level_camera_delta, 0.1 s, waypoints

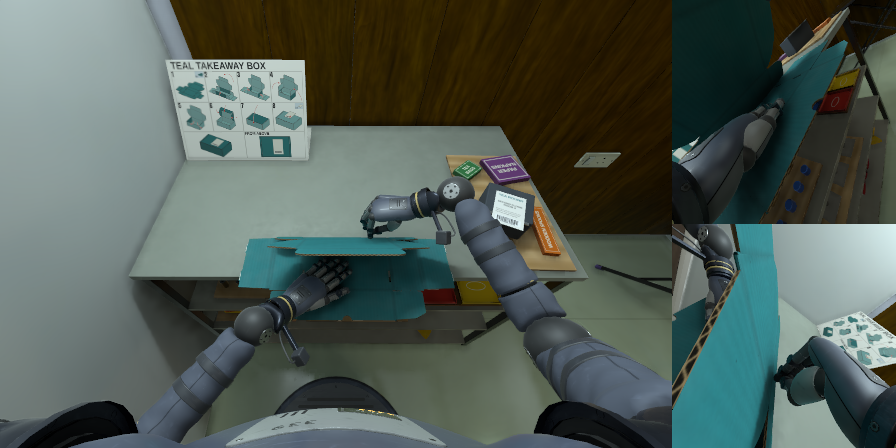R 91 579 392, -29 96 4, -95 -29 14, 0, tips 12 48 119, 21 47 124, 2 51 125, -12 51 122, -27 53 109. L -32 683 260, 23 94 26, -66 35 -67, 29, tips 56 -104 74, 27 -143 98, 4 -153 103, -18 -144 99, -40 -123 85. Base. Head 0 54. Camera 1439, 0 81 59, 100 0 0

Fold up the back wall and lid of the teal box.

R519494544492504511500t502491502i502503501m502498499r500500499l500500499 L496517496492500506485t500500500i500509509m499511510r500505505l500500500 B500500500 E499500
